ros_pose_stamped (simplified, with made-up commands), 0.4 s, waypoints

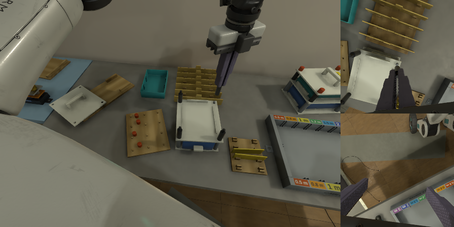R 329 -425 219, 0 0 -100, 30 95 0, 128. L 552 82 169, 0 0 -100, 77 -63 0, 6. Base. Head 29 52. Camera 136 36 495, 54 30 -78, 48 -88 0
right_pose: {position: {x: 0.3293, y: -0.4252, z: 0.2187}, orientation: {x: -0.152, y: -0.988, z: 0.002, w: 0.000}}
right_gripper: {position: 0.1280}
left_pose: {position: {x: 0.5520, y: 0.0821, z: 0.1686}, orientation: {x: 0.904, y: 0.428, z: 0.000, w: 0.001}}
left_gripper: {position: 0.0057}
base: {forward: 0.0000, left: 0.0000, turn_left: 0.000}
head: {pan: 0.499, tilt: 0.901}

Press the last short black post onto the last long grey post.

right_pose: {position: {x: 0.3294, y: -0.4252, z: 0.2184}, orientation: {x: -0.152, y: -0.988, z: 0.002, w: 0.001}}
left_pose: {position: {x: 0.5518, y: 0.0816, z: 0.1345}, orientation: {x: 0.904, y: 0.428, z: 0.000, w: 0.001}}
left_gripper: {position: 0.0000}
base: {forward: -0.0001, left: 0.0000, turn_left: 0.000}
